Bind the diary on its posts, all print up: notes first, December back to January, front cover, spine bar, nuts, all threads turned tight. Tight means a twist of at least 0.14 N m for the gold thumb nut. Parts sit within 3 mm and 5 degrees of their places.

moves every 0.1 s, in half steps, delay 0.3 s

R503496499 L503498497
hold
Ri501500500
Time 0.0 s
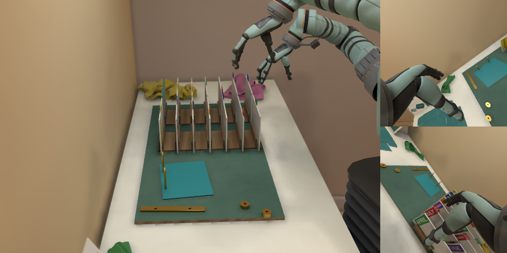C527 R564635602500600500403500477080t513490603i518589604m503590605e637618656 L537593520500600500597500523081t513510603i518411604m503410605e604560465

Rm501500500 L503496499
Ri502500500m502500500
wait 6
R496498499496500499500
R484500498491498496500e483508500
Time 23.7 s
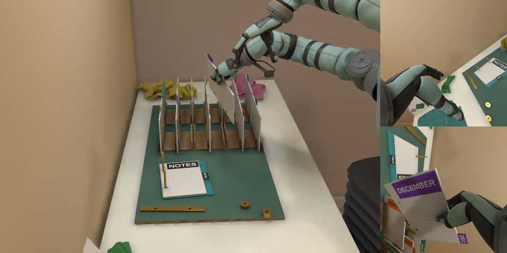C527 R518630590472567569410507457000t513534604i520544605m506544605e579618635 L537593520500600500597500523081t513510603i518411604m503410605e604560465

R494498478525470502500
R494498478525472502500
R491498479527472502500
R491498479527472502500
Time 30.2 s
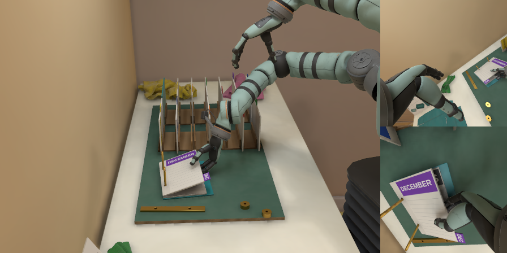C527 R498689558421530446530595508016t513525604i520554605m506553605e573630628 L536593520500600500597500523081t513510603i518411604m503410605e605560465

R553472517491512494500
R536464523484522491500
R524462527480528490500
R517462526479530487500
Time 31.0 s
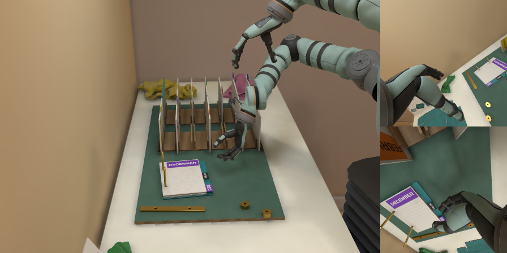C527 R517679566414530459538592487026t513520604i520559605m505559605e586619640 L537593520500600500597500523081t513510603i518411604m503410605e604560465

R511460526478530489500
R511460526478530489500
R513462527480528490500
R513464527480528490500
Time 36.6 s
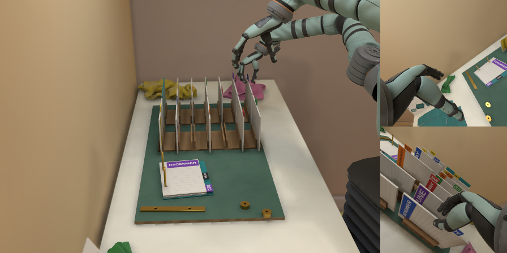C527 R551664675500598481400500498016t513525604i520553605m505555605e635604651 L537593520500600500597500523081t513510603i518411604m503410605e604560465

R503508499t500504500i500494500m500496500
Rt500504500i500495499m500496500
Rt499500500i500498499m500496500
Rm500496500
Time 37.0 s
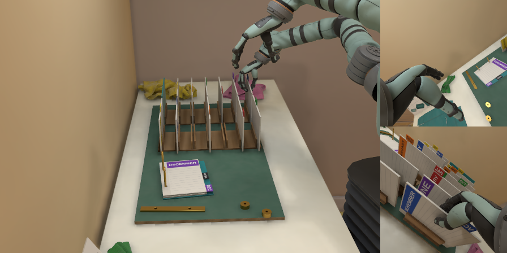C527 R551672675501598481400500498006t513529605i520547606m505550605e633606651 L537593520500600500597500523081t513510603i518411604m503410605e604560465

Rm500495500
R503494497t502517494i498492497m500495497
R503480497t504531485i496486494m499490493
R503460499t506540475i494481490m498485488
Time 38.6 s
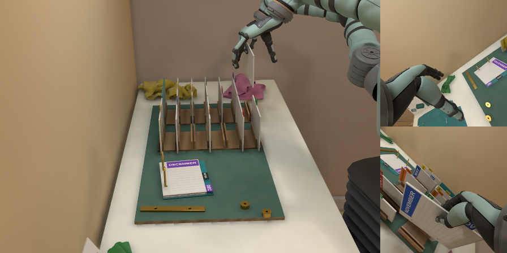C527 R548630669501600490401500488000t513533604i520544605m505544604e636596649 L537593520500600500597500523081t513510603i518411604m503410605e604560465

R475490434525472502500e480502503
R476488436525472503500
R476488436525472503500
R476490436525472502500
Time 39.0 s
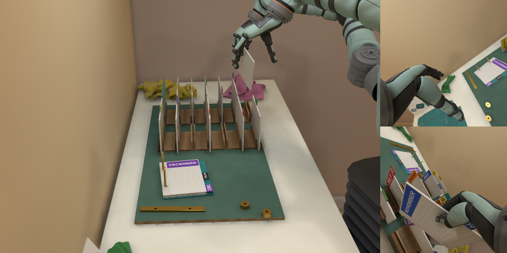C527 R541628654500599513406504465000t513533604i520544605m505544604e633595649 L537593520500600500597500523081t513510603i518411604m503410605e604560465

R477492439523472501500
R477494439523472501500
R479496440525472503500
R479496440525472503500
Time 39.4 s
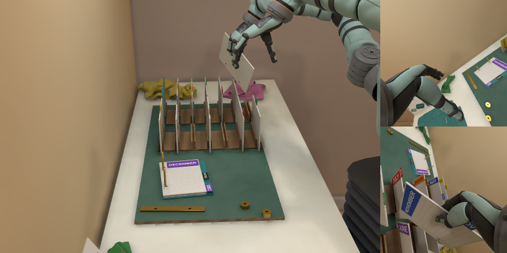C527 R536626643494596529414510449000t513533604i520544605m505544604e629594649 L537593520500600500597500523081t513510603i518411604m503410605e604560465

R479498440525472502500
R479500440525472502500
R480502442525472502500
R480502442525472503500
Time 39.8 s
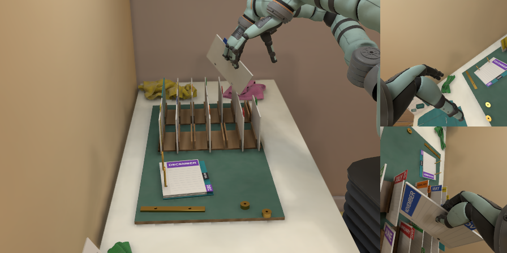C527 R530626630485589544427520435000t513533604i520544605m505544604e621594648 L537593520500600500597500523081t513510603i518411604m503410605e604560465

R481506445525472503500
R481506445525472502500
R481506445525472502500
R481508445525472502500
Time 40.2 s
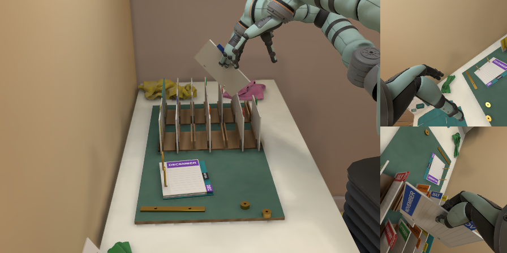C527 R525627618473578556441533426000t513533604i520544605m505544604e611594646 L536593520500600500597500523081t513510603i518411604m503410605e604560465

R482508448525472503500
R482508448525472503500
R484508448525472502500
R483508450525472502500
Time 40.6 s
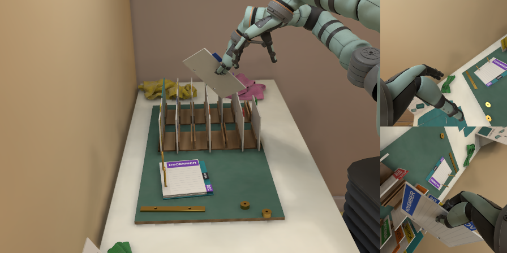C527 R519629606459566563457547423000t513533604i520544605m505544604e601595643 L537593520500600500597500523081t513510603i518411604m503410605e604560465

R483512452526472504500
R485516453525472503500
R485520453525472502500t505536478m499485491
R484524455525472502500
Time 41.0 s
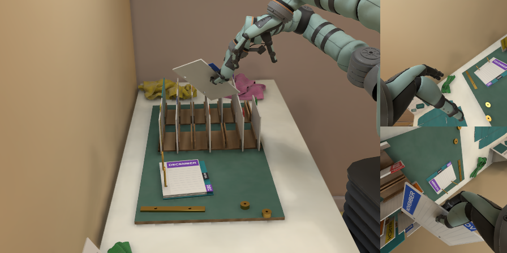C527 R514631595445553564473561426000t513533604i520544605m505544604e591596639 L537593520500600500597500523081t513510603i518411604m503410605e604560465

R486526455525472502500e462510472
R486528455525472503500
R487530458526472504500
R486532460527472502500
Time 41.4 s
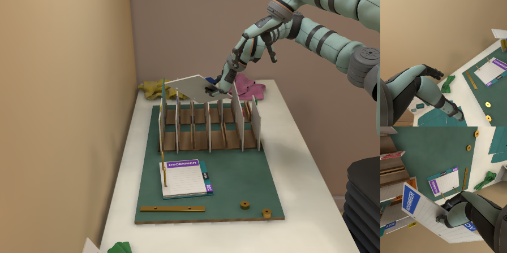C527 R510636585430540560486574434000t512534604i520544605m505544604e582599633 L537593520500600500597500523081t513510603i518411604m503410605e605560466

R485530462525472502500
R487532462525472502500
R489534463525472502500
R488536465525472503500
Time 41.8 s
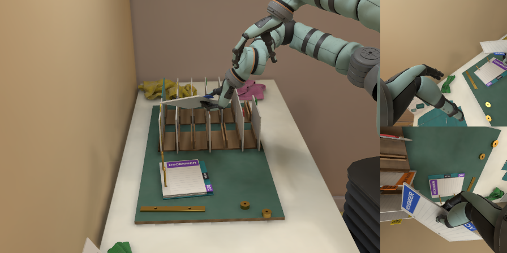C527 R505643576418527550497586449000t512534604i520544605m505544605e574602627 L537593520500600500597500523081t513510603i518411604m503410605e605560465

R489542468525472503500t506535478m498484490
R490546470525472502500
R492550473525472502500
R493552475525472503500
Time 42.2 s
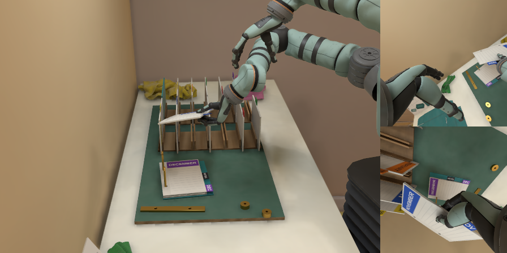C527 R502651568409518536505594467000t512534604i520544605m505544605e569607622 L537593520500600500597500523081t513510603i518411604m503410605e605560466

R494552478523474503500
R495550481521478502500
R495536485517482500500
R499520491511488500500
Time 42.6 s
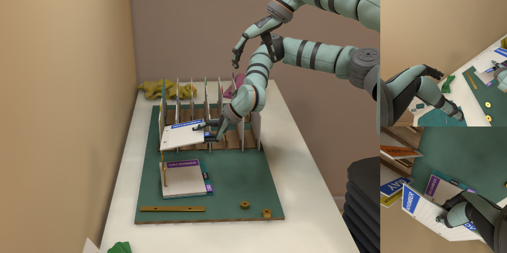C527 R499662561402511519509599487000t512534604i520544605m506544605e565614618 L537593520500600500597500523081t513510603i518411604m503410605e605560466

R502506494
hold
hold
hold
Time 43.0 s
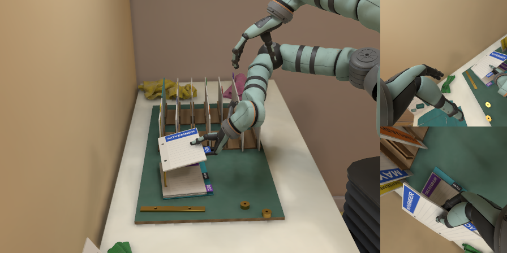C527 R497671558401509507509600501000t512534604i520544605m506544605e563619615 L536593520500600500597500523081t513510603i518411604m503410605e605560466

R503504497499500504500
R503512497496502509500
R503520497495504513500
R503522497493504512500
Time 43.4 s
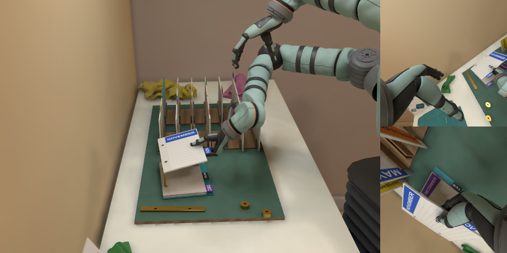C527 R497672558400508506508600500000t512534604i520544605m506544605e563620615 L537593520500600500597500523081t513510603i518411604m503410605e605560466

R504520495494502510500
R503514497496502509500
R503512499
R501510498500500500500m498483489
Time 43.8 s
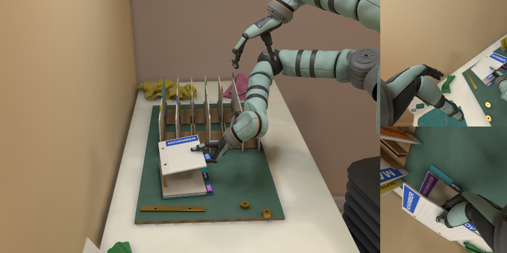C527 R497676557400500508500600496000t512534604i520544605m506544605e563624615 L537593520500600500597500523081t513510603i518411604m503410605e605560466

R499512497500500496500
R501512498500500494500e495498491
R503512499501500492500
R503510499502500490500
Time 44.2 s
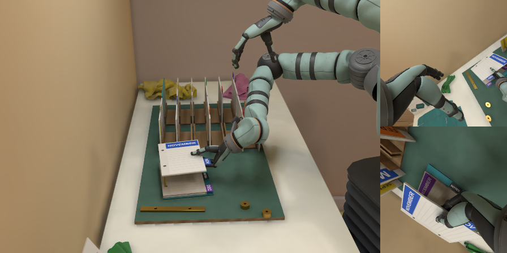C527 R497680557400498509498600495000t512534604i520544605m505544605e563628614 L537593520500600500597500523081t513510603i518411604m503410605e605560466

R503504499
hold
hold
R503500499501500496500t505528485i496484492m499487492
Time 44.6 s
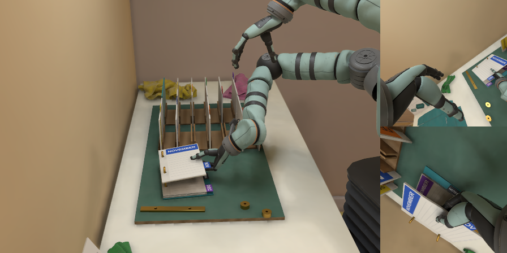C527 R497683557401504509504600496000t512534604i520544605m505544605e562627613 L537593520500600500597500523081t513510603i518411604m503410605e605560466

R501502498500500494500t501510497i499494498m500495498
R501504498500500494500t500499500i500501500m500501500
R503504499500500494500t500499500i500501500
R503506499501500492500t500499500i500502500m500502500
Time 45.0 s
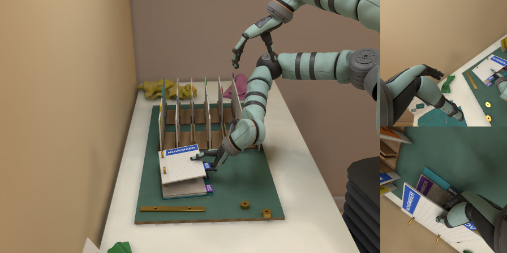C527 R497684557401507509507600496000t512533604i520544606m505544605e562627612 L537593520500600500597500523081t513510603i518411604m503410605e605560466

R503506499501500492500t500499500i500502500m500502500
R509502499500500494500t500495500i500507500m500506500
R522498500501500496500t500490500i499512500m500512500
R542492504i500511500
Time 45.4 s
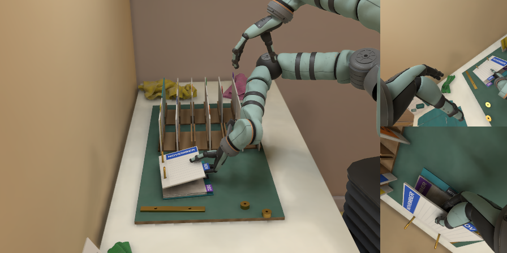C527 R497686557401512509512599497003t512531605i520546606m505547605e562627612 L537593520500600500597500523081t513510603i518411604m503410605e605560466

R560486507
R569480511498502499500
R568476514496506500500
R546466521487516501500t501499500
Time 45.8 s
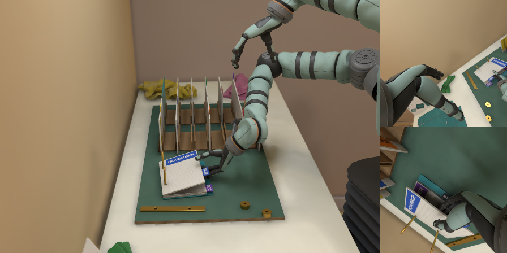C527 R503686558401515509514599497023t512522605i520557606m505558605e562626613 L536593520500600500597500523081t513510603i518411604m503410605e605560466

R519454527480524503500
R504450532477528504500
R500450532476530506500
R498450532476530506500
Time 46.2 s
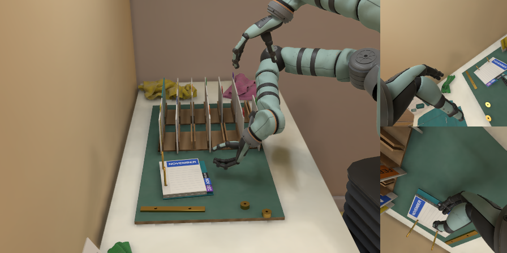C527 R514680562402515516514598489026t512521605i520559606m505559605e566623620 L537593520500600500597500523081t513510603i518411604m503410605e605560466

R500450532475528503500
R499450534475528503500
R499450534477530504500
R499454534477530504500
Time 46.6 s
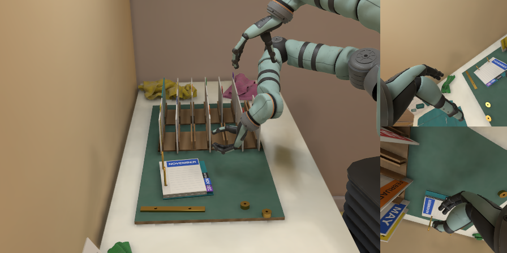C527 R514670570407517534506595469026t513520605i520559606m505559605e570618625 L536593520500600500597500523081t513510603i518411604m503410605e604560466

R498458536477528504500
R499462540475528503500
R498464542474528505500
R499468545476528506500
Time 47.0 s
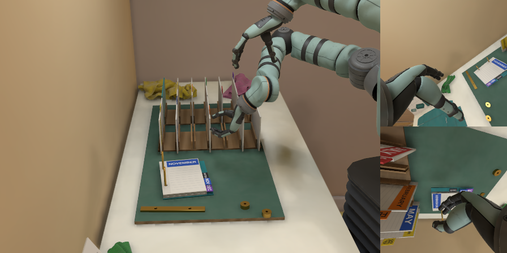C527 R514661579416523550495587451026t513520605i520559606m505559605e575611631 L537593520500600500597500523081t513510603i518411604m503410605e604560466

R498474547477528504500
R498478549477528504500
R497482551477530504500
R498486553477530504500
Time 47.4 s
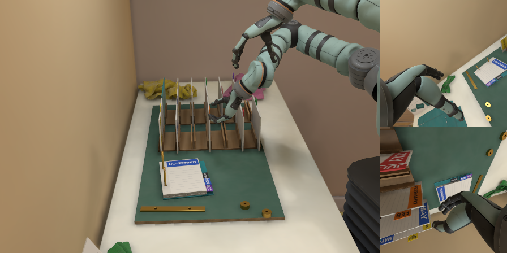C527 R513654589427531561481576438026t513520605i520559606m505559605e582607636 L537593520500600500597500523081t513510603i518411604m503410605e604560465

R499488556475528503500
R499490556475528503500
R499490556477528504500
R497490555477528504500
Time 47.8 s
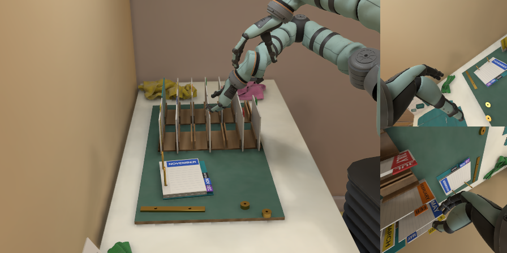C527 R512652601441542569465564431026t513520605i520559606m505559605e590603640 L537593520500600500597500523081t513510603i518411604m503410605e604560465

R497490557477528504500
R498492558477528504500
R498492558476528506500
R498492558474528505500
